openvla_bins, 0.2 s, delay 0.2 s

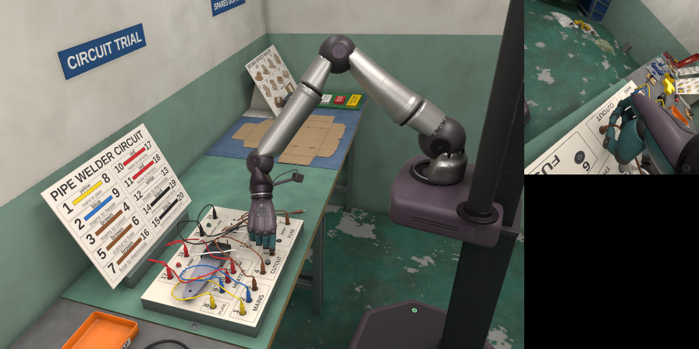R 23 202 1145, 7 87 49, 0 50 -87, 0, tips 18 36 106, 20 53 107, 6 45 63, -10 42 56, -22 41 51. Base. Camera 1591, -7 -86 -50

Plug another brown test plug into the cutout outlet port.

128 126 127 128 128 128 0 127 121 131 127 136 131 128 127 132 128 127 131 128 127 130 128 128 128
